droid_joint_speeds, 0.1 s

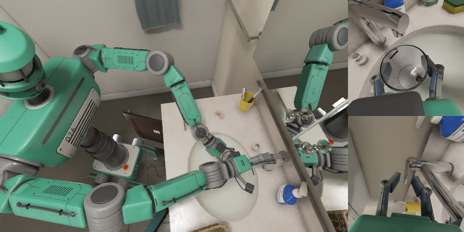R joints 99 0 47 48 -27 17 68, 845 7 180, 86 49 -15, -14 -5 -99, 29. L joints 98 3 44 66 -160 -21 113, 760 8 28, 78 -38 -50, -43 -90 0, 76. Torso joints 234. Base. Camera 609 -221 828, -18 46 -87, 97 22 -9

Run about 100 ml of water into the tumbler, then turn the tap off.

[-0.03, -0.11, -0.08, -0.15, 0.13, 0.01, -0.05, 1.00, -0.10, -0.30, -0.21, -0.62, 0.39, 0.35, -0.15, 0.44, 0.000, 0.000, 0.000, 0.00]
